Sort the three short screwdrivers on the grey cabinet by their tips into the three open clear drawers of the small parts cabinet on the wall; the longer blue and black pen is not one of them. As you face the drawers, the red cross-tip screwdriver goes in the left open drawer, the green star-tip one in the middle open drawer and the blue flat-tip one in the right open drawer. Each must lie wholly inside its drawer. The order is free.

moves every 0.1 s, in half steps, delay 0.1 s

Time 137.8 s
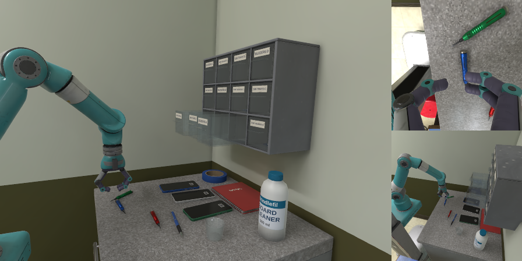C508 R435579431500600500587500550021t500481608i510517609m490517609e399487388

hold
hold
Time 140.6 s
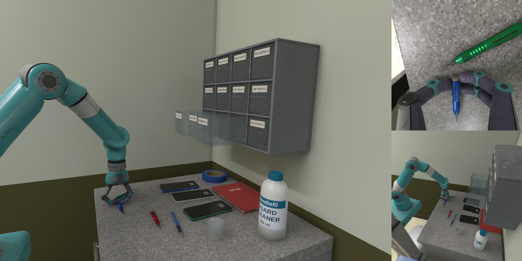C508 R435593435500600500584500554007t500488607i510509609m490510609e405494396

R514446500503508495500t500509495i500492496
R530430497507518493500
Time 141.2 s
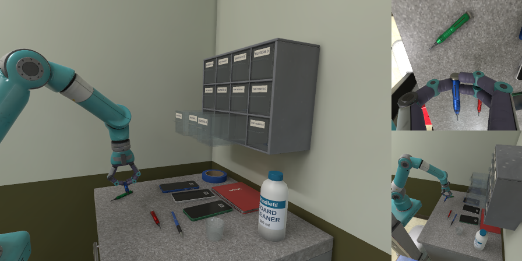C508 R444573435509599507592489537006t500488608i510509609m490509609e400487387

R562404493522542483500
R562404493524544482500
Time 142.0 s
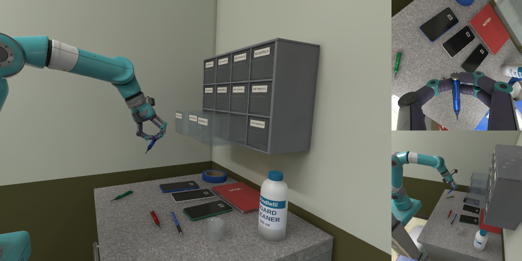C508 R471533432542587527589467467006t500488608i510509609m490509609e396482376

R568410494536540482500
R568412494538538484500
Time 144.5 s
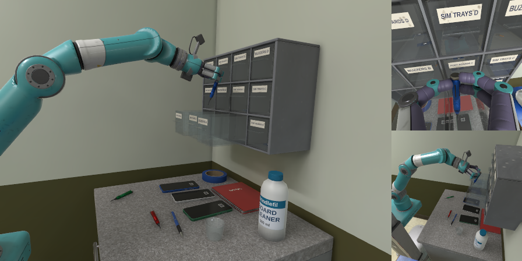C508 R518487431587533535536503407006t500488608i510509609m490509609e415492381

R502520502502502498500
R502544502501504494500
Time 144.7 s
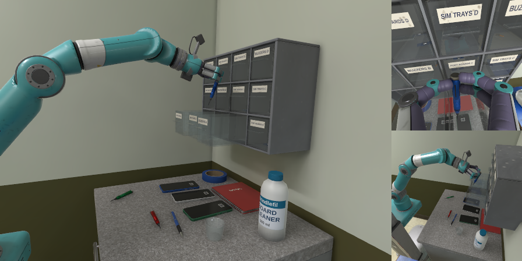C508 R518487431587533535536503407006t500488608i510509609m490509609e415492381

R500564502
R498572502
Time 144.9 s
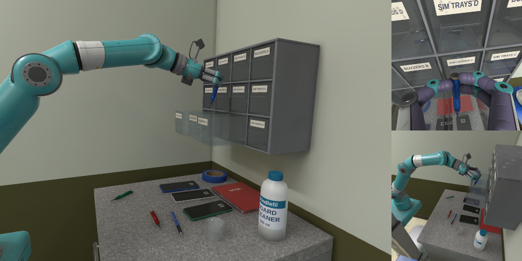C508 R518491431589531534535503406006t500488608i510509609m490509609e413491380

R500572500
R500568500
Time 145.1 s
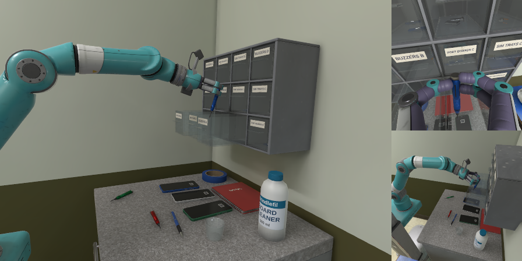C508 R518498431589530534535503406006t500488608i510509609m490509609e411489380

R498556500
R498544500
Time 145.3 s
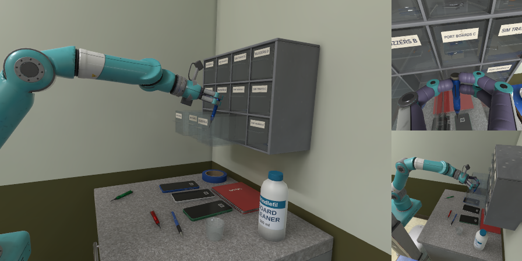C508 R518507431589531534535502406006t500488608i510509609m490509609e411489379

R498530500
R500518500
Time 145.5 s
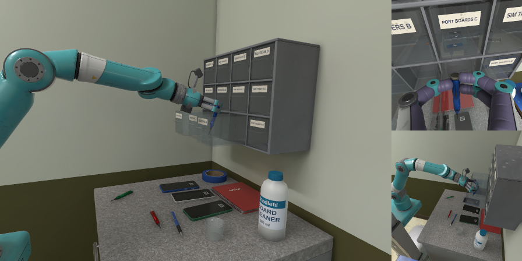C508 R518511431589531534535503406006t500488608i510509609m490509609e411489379

R500510500
hold
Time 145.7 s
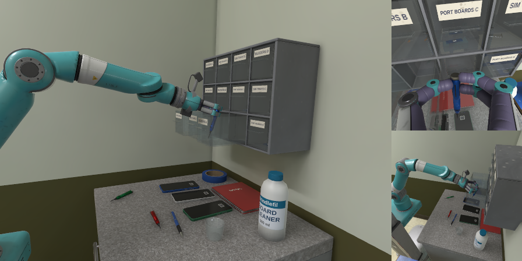C508 R518513431589531534535503406006t500488608i510509609m490509609e411489379

hold
hold
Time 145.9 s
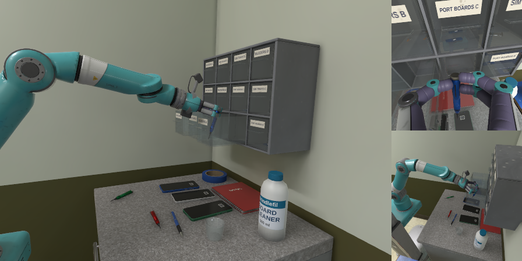C508 R518513431589531534535503406006t500488608i510509609m490509609e411489379

Rt500505497i500495497m500496498
R500500500t500501500i500499500m500499500
Rt500499500i500501500m500501500
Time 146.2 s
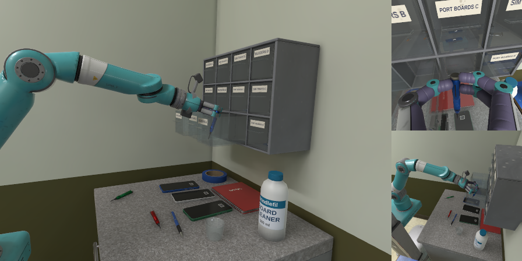C508 R518513431589531534535503406006t500488608i510509609m490509609e411489379

R498498500t500497500i500503500m500503500
R493480497t500496500i500504500m500504500
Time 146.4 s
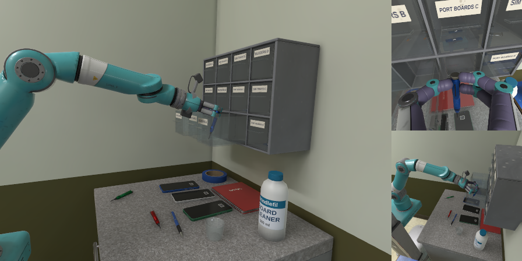C508 R518513431589531534535503406007t500487608i510509610m490509609e411489379

R483462493498500500500t500494500i500508500m500507500
R461458486488498504500t500496500m500506500
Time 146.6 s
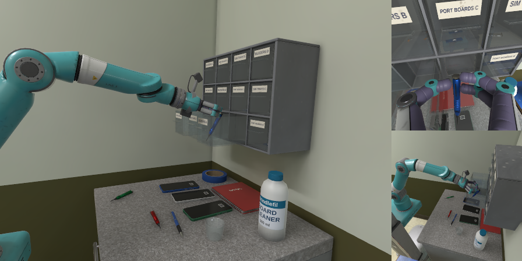C508 R518512431589531534535503406011t500485608i510511609m490511609e410489379

R440468481477494508500
R426490479463486512500
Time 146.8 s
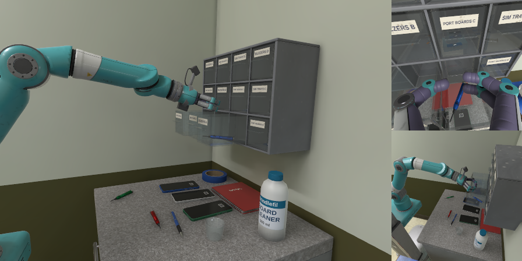C508 R513506429588534533536498407020t500482608i510516609m490516609e404485376

R420514478454480517500
R420542478449474522500m500501500
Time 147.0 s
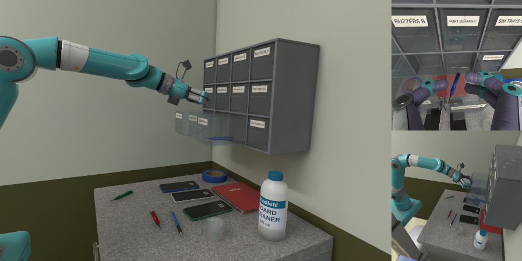C508 R504506426585542532541487410021t500481608i510517609m490517609e399482373

R424564481445468525500
R435584484443462527500
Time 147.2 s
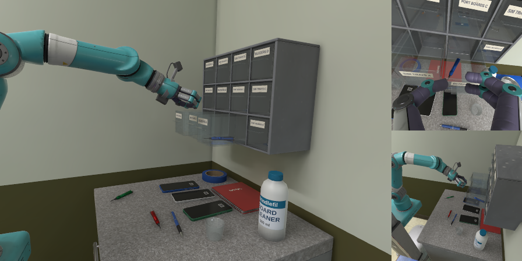C508 R498510425580551532548477415022t500481608i510518609m490517609e397482372

R443594486444456529500
R452602489446452531500
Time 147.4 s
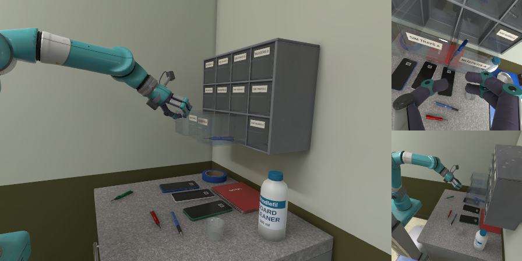C508 R491518423571564530561466428022t500481608i510518609m490518609e395481371

R458606490448448532500
R462608492452446532500
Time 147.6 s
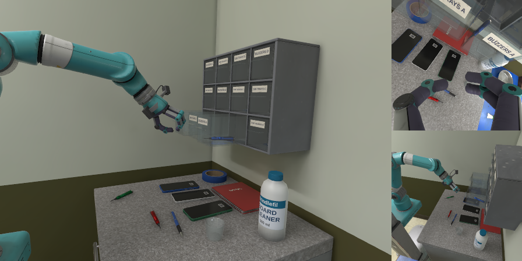C508 R485529421558576527575461447022t500481608i510518609m490518609e396481372

R465608493456444531500
R467608495460444532500
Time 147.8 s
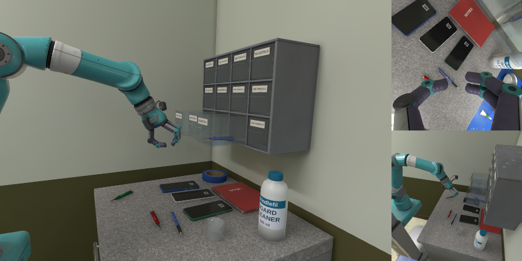C508 R481541420544587523588463470022t500481608i510518609m490518609e400483374

R469610495464444532500
R471610494468446531500
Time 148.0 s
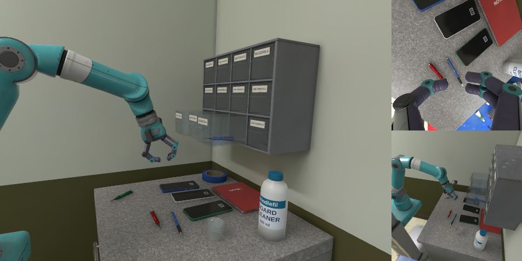C508 R477552420530594517595471494022t500481608i510518609m490518609e405485377

R469606495472448531500
R473594496480456525500
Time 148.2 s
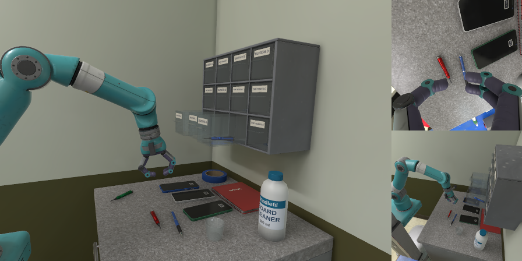C508 R472567419513599508597485521022t500481608i510518609m490518609e413491382

R479576497485466521500
R488544498492480513500
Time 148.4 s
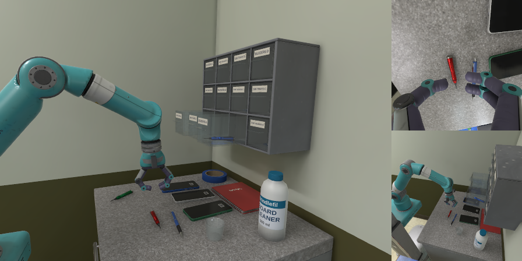C508 R469577418504600502593496536022t500481608i510518609m490518609e417495385

hold
hold
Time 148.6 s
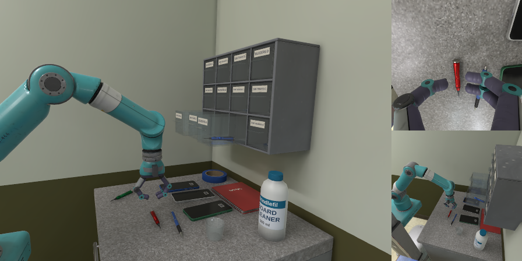C508 R468580418500600500591500542022t500481608i510518609m490518609e418496386

hold
hold
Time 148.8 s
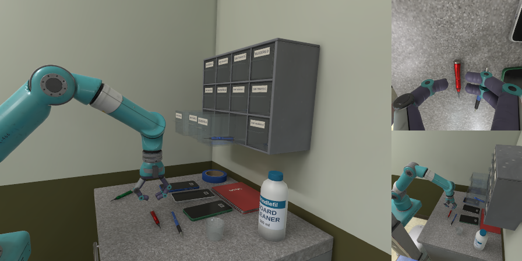C508 R468580418500600500591500542022t500481608i510518609m490518609e418496386

R500520500
R500542500
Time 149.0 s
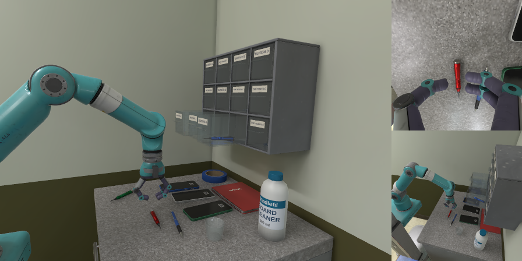C508 R468582418500600500591500542022t500481608i510518609m490518609e418497386

R502554500
R502554500
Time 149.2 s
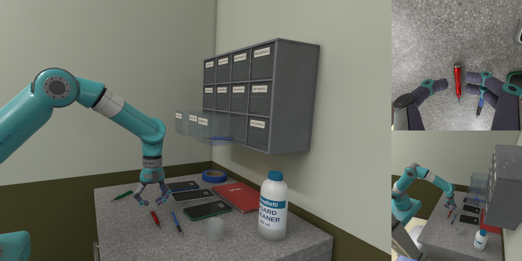C508 R468586418500600500591500542022t500481608i510518609m490518609e419498387

R500542500
R498528500
